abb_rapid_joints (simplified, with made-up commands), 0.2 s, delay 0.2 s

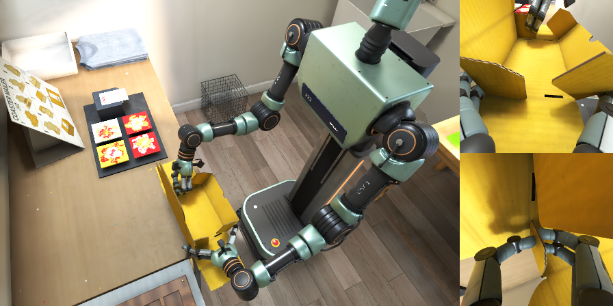R joints 16 -8 84 15 -77 -96, 593 -96 28, 38 38 -85, -17 93 34, 1, tips 0 -9 128, 12 9 130, -12 9 130. L joints 24 9 54 74 -85 -12, 550 106 25, 9 -90 -42, -100 -9 -2, 126, tips 0 97 130, 12 -97 132, -12 -90 136. Torso joints 747. Base. Camera 700 421 1028, -30 -49 -82, -90 43 7
T_ROB_R: MoveAbsJ [16.1,-7.9,84.2,14.9,-76.9,-95.5], v10, fine, tool0;
T_ROB_R: g_MoveTo 0.6;
T_ROB_R: Set_thumb [0.0,-9.0,128.1];
T_ROB_R: Set_index [11.5,8.6,130.0];
T_ROB_R: Set_middle [-11.5,8.8,129.8];
T_ROB_L: MoveAbsJ [23.8,8.6,54.2,73.6,-84.6,-11.7], v10, fine, tool0;
T_ROB_L: g_MoveTo 126.1;
T_ROB_L: Set_thumb [0.0,96.9,129.6];
T_ROB_L: Set_index [11.5,-97.3,132.1];
T_ROB_L: Set_middle [-11.5,-89.7,136.2];
Set_torso [746.5];
Set_base [0.0,0.0,0.0];

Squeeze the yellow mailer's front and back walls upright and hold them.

T_ROB_R: MoveAbsJ [16.2,-7.7,83.4,15.4,-76.9,-95.6], v20, fine, tool0;
T_ROB_R: g_MoveTo 0.0;
T_ROB_R: Set_thumb [0.0,-4.3,128.1];
T_ROB_R: Set_index [11.5,-2.9,120.4];
T_ROB_R: Set_middle [-11.5,0.5,126.1];
T_ROB_L: MoveAbsJ [24.2,8.6,53.7,73.4,-84.5,-11.7], v10, fine, tool0;
T_ROB_L: Set_thumb [0.0,71.6,143.7];
T_ROB_L: Set_index [11.5,-75.2,143.7];
T_ROB_L: Set_middle [-11.5,-64.3,147.0];
